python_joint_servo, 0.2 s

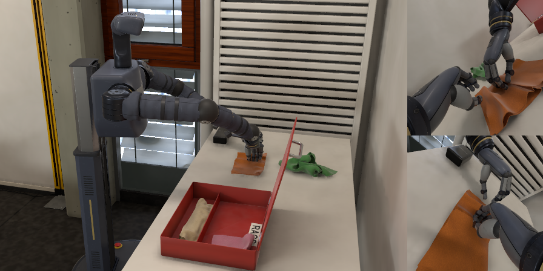R joints 89 1 -128 58 -31 28 124, 585 94 815, 0 3 -100, 19 98 3, 1, tips 21 64 112, 21 80 125, 4 80 125, -13 80 122, -28 81 109. L joints 43 56 -69 95 -17 -4 84, 610 196 852, 48 -35 -81, -69 42 -59, 18, tips 15 -30 125, 21 -63 125, 4 -63 125, -12 -64 121, -28 -66 109. Torso joints 684. Base. Camera 482 -1881 1747, -5 92 -38, 100 6 0
right.servo_j([1.550, 0.016, -2.228, 1.020, -0.549, 0.483, 2.166])
right.gripper.move(0.001)
right.move_thumb(0.021, 0.064, 0.112)
right.move_index(0.021, 0.080, 0.125)
right.move_middle(0.004, 0.080, 0.125)
right.move_ring(-0.013, 0.080, 0.122)
right.move_little(-0.028, 0.081, 0.109)
left.servo_j([0.749, 0.981, -1.200, 1.665, -0.303, -0.077, 1.464])
left.gripper.move(0.018)
left.move_thumb(0.015, -0.030, 0.125)
left.move_index(0.021, -0.063, 0.125)
left.move_middle(0.004, -0.063, 0.125)
left.move_ring(-0.012, -0.064, 0.121)
left.move_little(-0.028, -0.066, 0.109)
torso.move(0.684)
base.move(0.000, 0.000, 0.000)

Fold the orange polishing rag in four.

right.servo_j([1.552, 0.024, -2.222, 1.028, -0.549, 0.477, 2.160])
left.move_thumb(0.015, -0.030, 0.124)
